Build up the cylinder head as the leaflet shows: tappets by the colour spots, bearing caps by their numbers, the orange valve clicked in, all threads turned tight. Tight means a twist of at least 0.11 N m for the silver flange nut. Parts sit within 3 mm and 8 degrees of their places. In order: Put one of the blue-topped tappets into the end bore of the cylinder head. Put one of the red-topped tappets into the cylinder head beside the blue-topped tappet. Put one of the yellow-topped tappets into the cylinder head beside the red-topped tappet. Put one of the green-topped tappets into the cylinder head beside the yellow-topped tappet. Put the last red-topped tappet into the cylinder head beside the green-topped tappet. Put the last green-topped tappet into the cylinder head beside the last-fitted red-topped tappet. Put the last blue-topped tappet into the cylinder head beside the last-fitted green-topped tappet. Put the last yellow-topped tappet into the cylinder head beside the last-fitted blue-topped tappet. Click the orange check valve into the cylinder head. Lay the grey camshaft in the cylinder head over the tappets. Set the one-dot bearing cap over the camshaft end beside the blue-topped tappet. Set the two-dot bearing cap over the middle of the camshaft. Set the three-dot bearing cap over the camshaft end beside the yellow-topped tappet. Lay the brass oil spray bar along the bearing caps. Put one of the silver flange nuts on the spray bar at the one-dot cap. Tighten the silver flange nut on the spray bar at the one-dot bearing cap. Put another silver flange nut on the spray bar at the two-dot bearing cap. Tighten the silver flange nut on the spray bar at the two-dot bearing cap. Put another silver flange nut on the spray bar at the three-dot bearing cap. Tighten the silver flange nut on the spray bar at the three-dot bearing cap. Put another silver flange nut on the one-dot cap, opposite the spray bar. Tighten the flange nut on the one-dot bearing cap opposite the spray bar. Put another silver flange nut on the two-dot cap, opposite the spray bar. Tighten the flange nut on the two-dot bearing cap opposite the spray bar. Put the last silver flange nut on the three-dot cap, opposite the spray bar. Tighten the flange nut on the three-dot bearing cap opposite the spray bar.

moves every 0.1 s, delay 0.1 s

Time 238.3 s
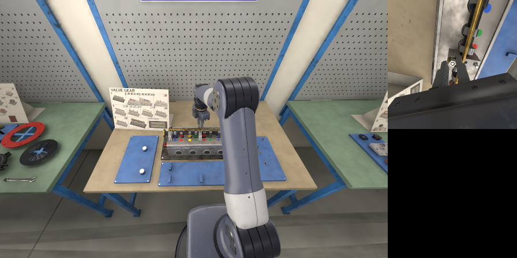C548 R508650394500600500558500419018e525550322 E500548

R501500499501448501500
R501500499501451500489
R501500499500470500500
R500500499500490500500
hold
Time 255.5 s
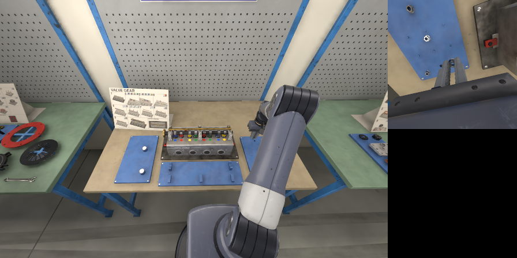C548 R591668387500600500400500493012e566558325 E500548

R477479505501467500500
R477479504500468501500
R476480504500468501500
R477480505500467500500
R477480504500467500500
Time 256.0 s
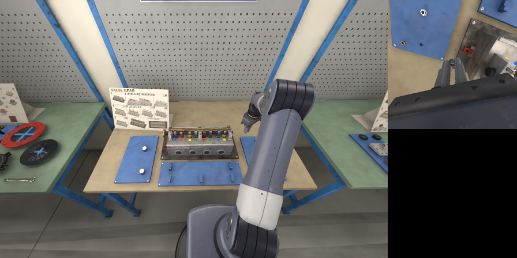C548 R577657390500600500423500436012e558552323 E500548

R477480505500468501500
R476480505500468501500
R477481505501468500500
R477485504501467500500
R477488504500468501500
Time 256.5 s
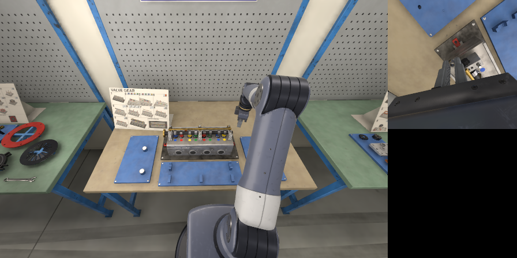C548 R564646393501600500476500403012e551548320 E500548

R478491505500469501500
R480493504500471500500
R484495503500477500500
R489497502500484500500
R494498500500492501500
